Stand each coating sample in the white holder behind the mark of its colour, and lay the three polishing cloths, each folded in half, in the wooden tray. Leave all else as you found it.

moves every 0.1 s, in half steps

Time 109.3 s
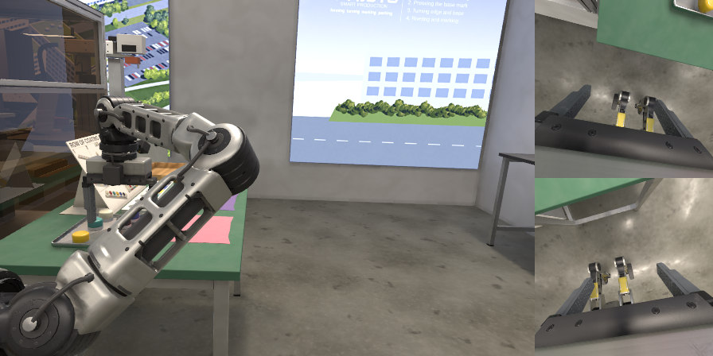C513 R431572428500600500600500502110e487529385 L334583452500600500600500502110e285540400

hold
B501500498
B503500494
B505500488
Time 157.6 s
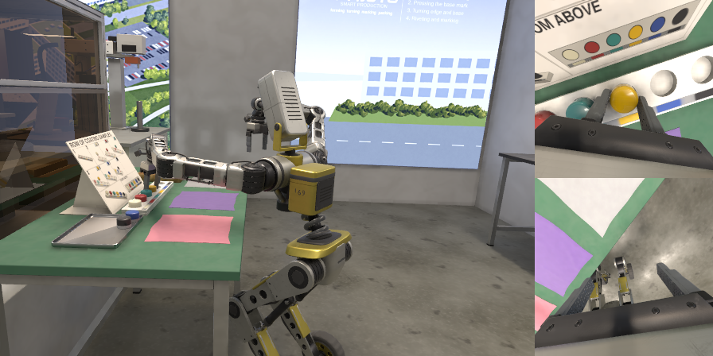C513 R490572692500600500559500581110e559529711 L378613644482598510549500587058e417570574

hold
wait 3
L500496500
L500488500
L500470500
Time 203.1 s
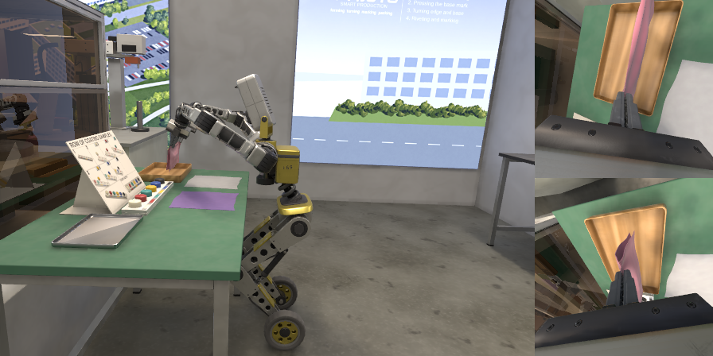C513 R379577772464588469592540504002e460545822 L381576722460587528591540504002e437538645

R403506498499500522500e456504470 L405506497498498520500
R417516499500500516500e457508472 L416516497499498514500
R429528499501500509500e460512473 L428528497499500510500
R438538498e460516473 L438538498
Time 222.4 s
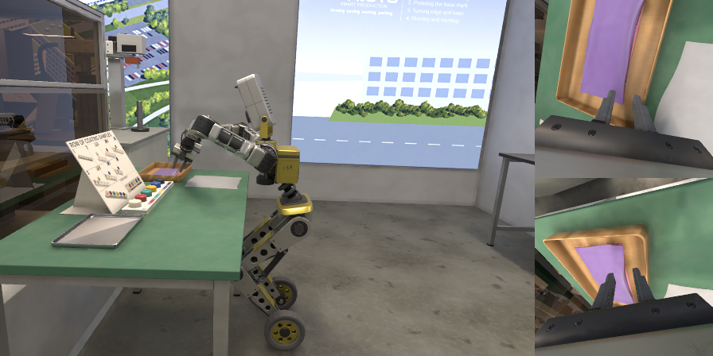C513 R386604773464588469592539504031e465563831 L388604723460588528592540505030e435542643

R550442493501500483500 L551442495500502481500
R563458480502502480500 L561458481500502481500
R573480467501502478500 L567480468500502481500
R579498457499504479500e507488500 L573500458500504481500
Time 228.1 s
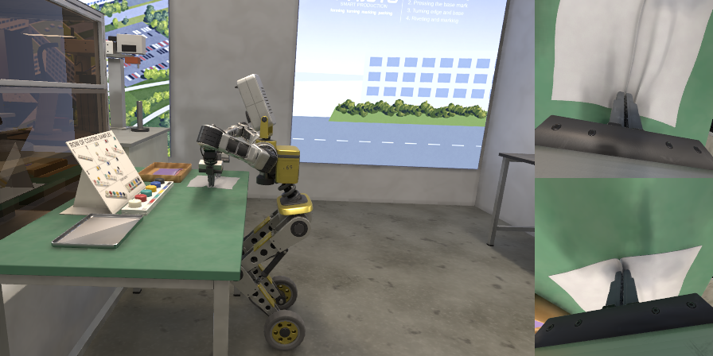C513 R438619747500596470600500497002e464561830 L436619697500595531600501498003e446548611

hold
hold
R498500501 L499500498
R500492500 L499492498
R500472500 L500474500
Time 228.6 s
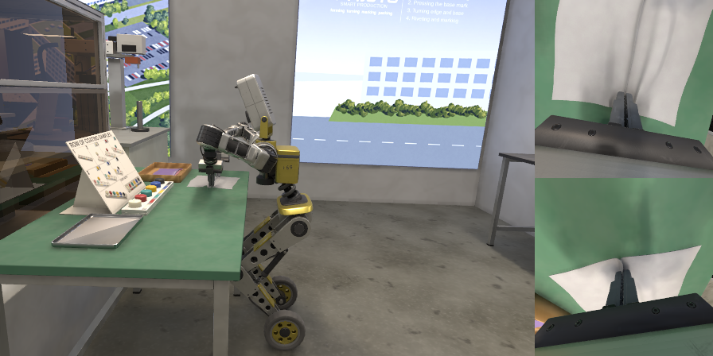C513 R438618747500596470600500497002e464561830 L436618697500595530600501497002e446548611

R500452500e508476498 L500452500
R500434500 L500434500
R500424500 L502422499e523470495
R500418500 L502418499e524468497
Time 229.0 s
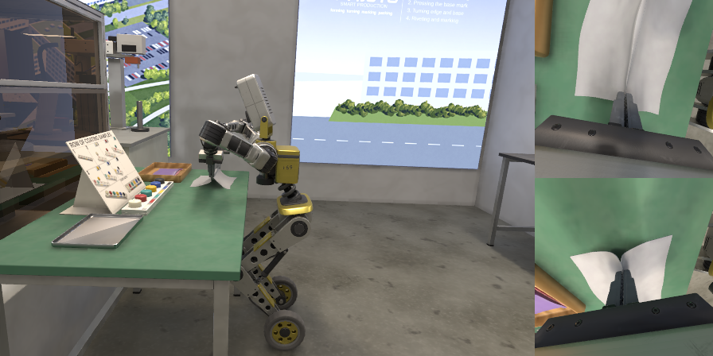C513 R437605747499596471600500497002e466556830 L436604697500595530600501498002e450543610

R498418501 L500420500e519472500
R494424506501500502500 L494426506500500500500e511474507
R485434514502498503500 L485432514499498503500
R467448530500498504500 L471448529500498507500
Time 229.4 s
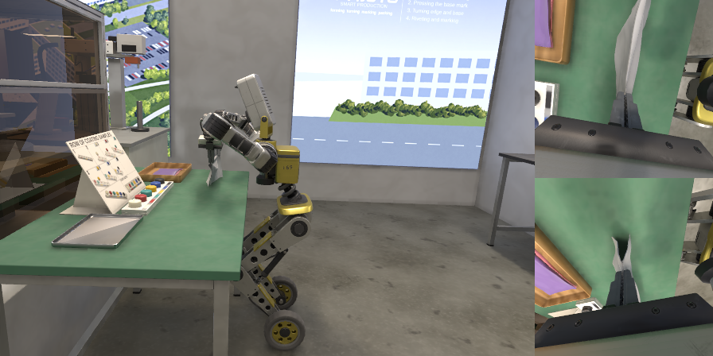C513 R436588748498596471600501498002e467550828 L435588698499595530600502498002e453537612

R447464547499496510500 L455464546499496510500
R434476561500496512500 L443474560500496512500
R430482566501496513500 L437480566501494513500e476476568
R427484565499494514500 L435484566499494514500e480478571
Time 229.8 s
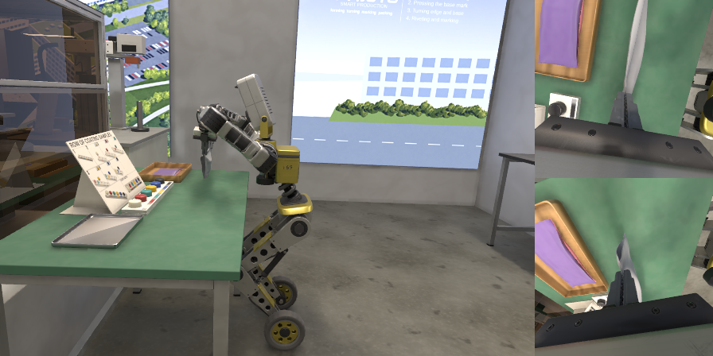C513 R423581760491595470600509501002e469553830 L424581710490595529600510501002e448532625

R427484565501494513500 L435484563500494516500e482484570
R435486558503496512500 L441486557501496513500e485492560
R448488546502498511500 L453488545502496511500
R468492529500498507500 L471494529500498507500
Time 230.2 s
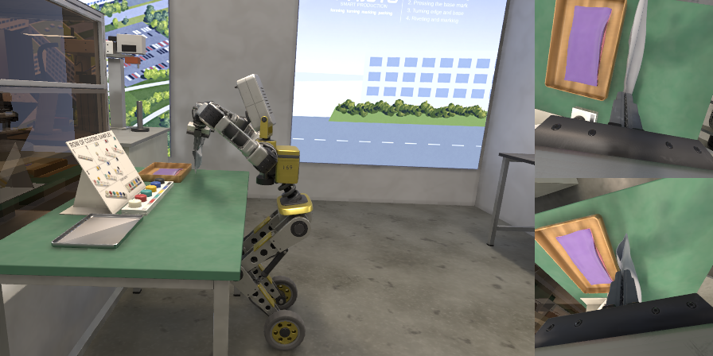C513 R410578771485594470598517504002e469555831 L412578722482594529598518504002e444530638

R485496514 L485498514500498504500
hold
hold
R500500500
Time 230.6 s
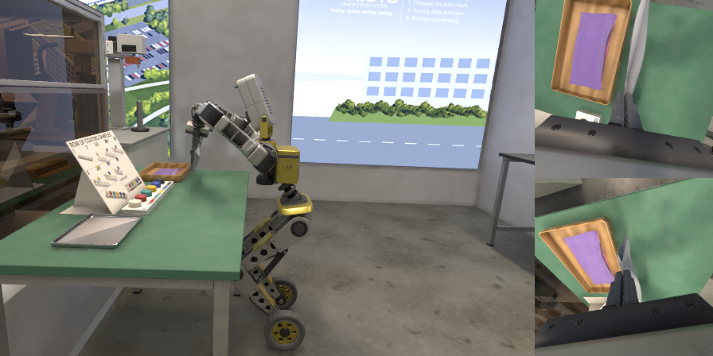C513 R407577774483594470598519505002e468556831 L409577724479593529598521505002e444530640

hold
hold
hold
hold
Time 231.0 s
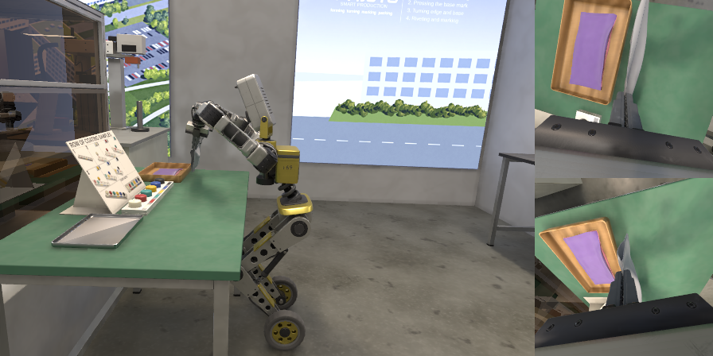C513 R407577774483594470598519505002e468555831 L410577724479593529598521505002e444530640

hold
hold
hold
hold
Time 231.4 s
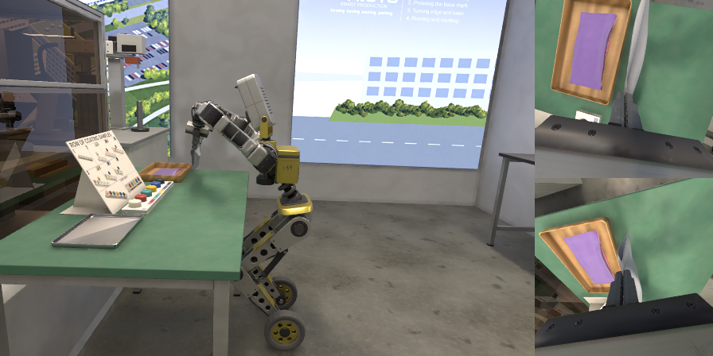C513 R407577774483594470598519505002e468555831 L410577724479593529598520505002e444530640

hold
hold
hold
hold
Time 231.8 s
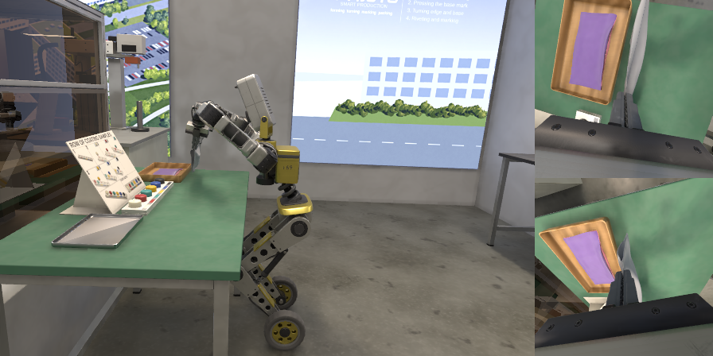C513 R407577774483594470598519505002e468555831 L410577724479593529598520505002e444530640

hold
hold
hold
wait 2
R494500501501500502500 L493500500
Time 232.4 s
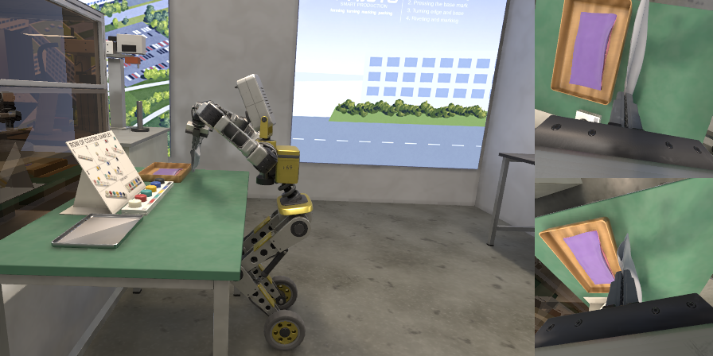C513 R407577774483594470598519505002e468555831 L410577724479593529598521505002e444530640

R484500500500500504500 L484500500499500503500
R461500498501500509500 L461500498499500510500
R438498498499500514500e480486486 L437498496499500514500
R416498497500500519500 L414498494500500519500
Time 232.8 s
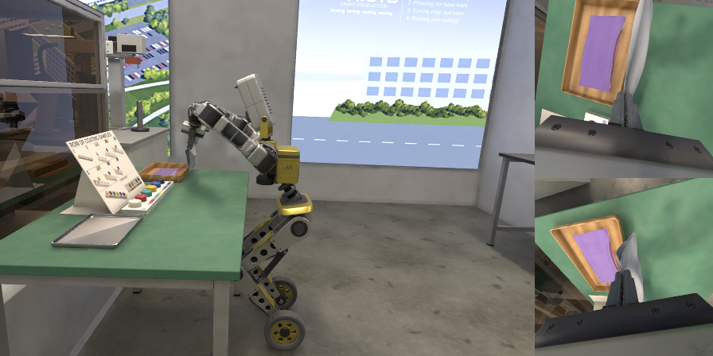C513 R401577774478593470597524505002e466554829 L403577724475592529597525505002e442531641

R405498497499502522500 L403498494499500522500e489510516
R399498496498502524500 L398496494498500524500e489510521
R399496496498500524500 L398496494498500524500e486516523
R399498496500500523500 L398500494498500524500e482522525
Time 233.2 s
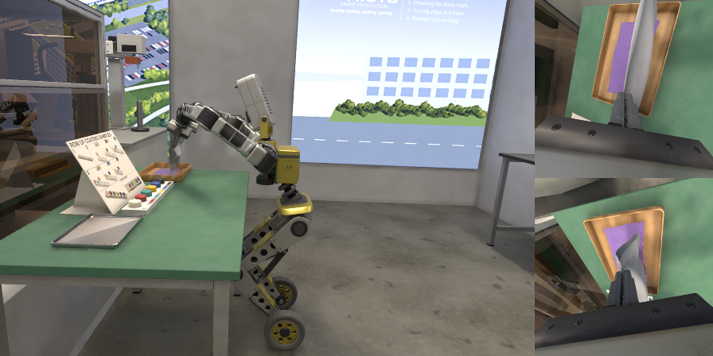C513 R377577773462587469591541504002e457552824 L380577723459587528591542504002e439535646

R405504497501502521500 L403502494499500522500e481524526
R415516498500502516500 L415512496500500516500e480528524
R426526498500500512500 L425526496499500510500e481532526
R436536499 L435536497499500505500
